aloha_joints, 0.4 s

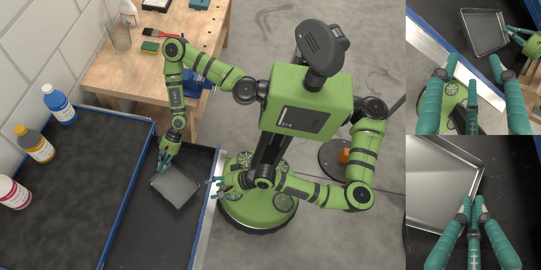R joints 59 116 -113 130 -17 -28 -113, 304 -501 879, 68 -22 -70, 23 -84 49, 7. L joints 81 -1 -87 95 -108 51 85, 381 -257 1003, 6 -68 -73, -26 -72 65, 53. Torso joints 746. Camera 753 -216 2014, -50 -11 -86, -23 97 1
[1.405, -0.019, -1.520, 1.659, -1.889, 0.899, 1.480, 0.52, 1.025, 2.026, -1.966, 2.262, -0.304, -0.487, -1.979, 0.07, 0.746]

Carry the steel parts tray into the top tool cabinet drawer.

[1.396, 0.409, -1.428, 2.094, -1.856, 0.854, 1.511, 0.73, 0.992, 1.937, -2.001, 2.331, -0.350, -0.784, -2.067, 0.00, 0.746]
